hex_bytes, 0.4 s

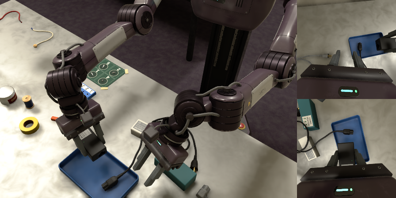R -152 684 448, 22 95 -22, -77 3 -64, 48. L -9 652 346, -48 82 -31, -56 -2 83, 40. Camera 780, 0 74 67, 100 0 0

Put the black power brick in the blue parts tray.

82F8449EB78D896841A81800800800800800800A22
